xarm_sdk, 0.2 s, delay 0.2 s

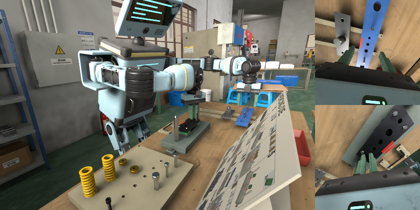R 414 22 86, 0 0 -100, -53 -85 0, 10. L 586 333 97, 0 0 -100, 100 9 0, 72. Base. Camera 784 -653 377, -64 71 -28, 75 66 -6
right.set_servo_cartesian([414.1, 21.8, 85.9, 179.8, -0.2, -32.1])
right.set_gripper_position(81)
left.set_servo_cartesian([586.5, 332.9, 97.2, -180.0, -0.2, 95.1])
left.set_gripper_position(556)
base.move(0.0, 0.0, 0.0)

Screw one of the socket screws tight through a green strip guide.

right.set_servo_cartesian([414.5, 22.4, 85.8, 180.1, -0.3, -82.4])
right.set_gripper_position(3)
left.set_servo_cartesian([586.5, 333.0, 97.2, -180.0, -0.1, 95.1])
